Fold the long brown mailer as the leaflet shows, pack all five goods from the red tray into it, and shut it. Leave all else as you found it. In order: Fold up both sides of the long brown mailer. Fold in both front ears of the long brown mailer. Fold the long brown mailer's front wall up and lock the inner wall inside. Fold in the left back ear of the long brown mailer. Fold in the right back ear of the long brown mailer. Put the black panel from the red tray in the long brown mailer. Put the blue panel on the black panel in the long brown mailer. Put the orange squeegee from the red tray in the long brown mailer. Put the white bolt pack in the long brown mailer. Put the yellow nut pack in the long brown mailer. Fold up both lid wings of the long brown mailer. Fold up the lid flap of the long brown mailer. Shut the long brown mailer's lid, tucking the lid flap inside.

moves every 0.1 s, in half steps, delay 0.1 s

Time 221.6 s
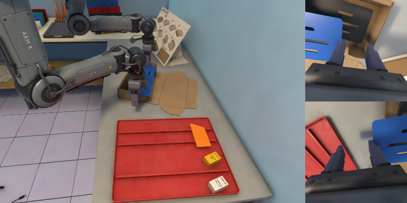C541 R488645421500600498516502599057e432581356 L501644507500600502515498599047e421580475

R461494603504508499500 L486502578496510501500
R475494569506504498500 L489500546
R491494529
L499504488498502501500
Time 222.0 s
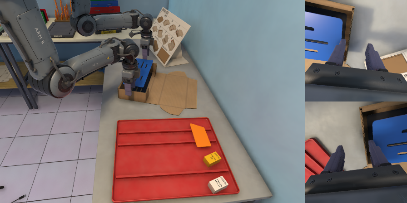C541 R482645434500600498520502598057e435581363 L499644519500600501519499598048e426580475

hold
hold
hold
hold
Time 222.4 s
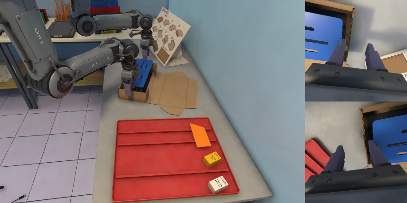C541 R482645434500600499520501598057e434581363 L499644519500600502520498598048e426580475

hold
hold
R503528512e479496530 L500534492
R503560512 L500566492
R497568513 L495574495
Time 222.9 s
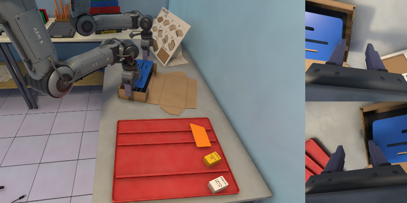C541 R483648434500600498520502598057e433580365 L500647519501600502520498598047e424580478

R499564511 L496570491
R502552508 L499558488
R500538508 L498544492
R501518502 L499524498
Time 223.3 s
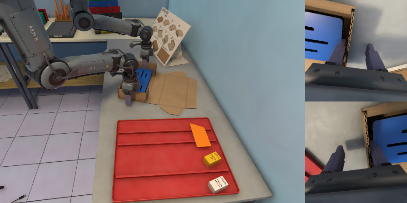C541 R482664434499600499520501598058e427579374 L499663519500600502520498598048e421579491

R501496496 L501502504
R501458496 L503458503
R499420498500500500518 L502420501498500501510
R502410491500498500500 L500410494
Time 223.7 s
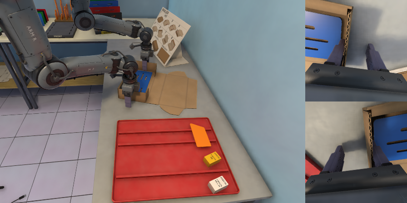C541 R482658434500600500520500598060e428580369 L500658520500600501520499598050e423580485

R509420479500492500500 L497418480500498500500
R522450449499478502500 L490446445500494500500
R534480417499462502500 L485476411501492502500
R539496397500454500500 L480492394501492502500
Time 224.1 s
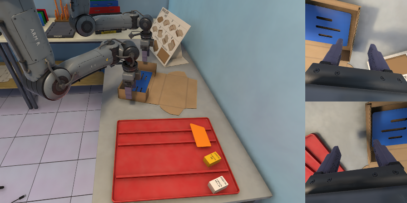C541 R486644426500600500508500600078e431581356 L499643511501600500517500599060e421579471

R541500396500452500500 L481494389500490500500
R543502398500454500500 L483494391500490500500
R545500397500454500500 L486494392500490500500
R543500396500452500500 L485496390498490499500
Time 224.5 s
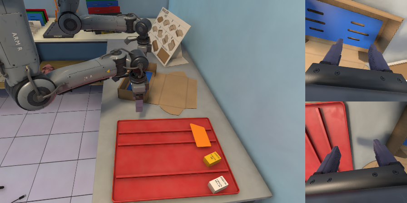C541 R495644403500600500471500596078e423580350 L495642487500600501510499599060e408576476

R543500398500452500500 L485496394498490499500
R543500398500452500500 L486496417498492501500
R543500398499454498500 L492498446
R543500398499454498500 L499498473500498500500
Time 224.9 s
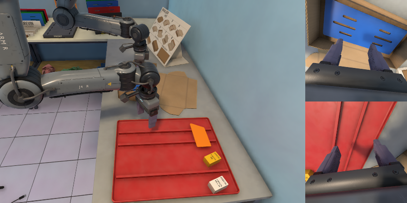C541 R505644380499600501438499579078e419580353 L492641466500600501503499600060e406576484

R543500398498452501500 L500500492
R545500397498452501500
R545500395500454500500
R543500396500454500500 L500500500
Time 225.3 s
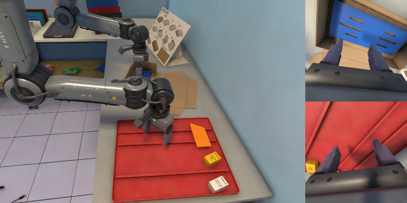C541 R515644357499600500414499551078e427581357 L492641464500600501503499600060e407576485

R542500402499454498500
R534498419499462498500
R524498442500474500500
R511500470498486501500
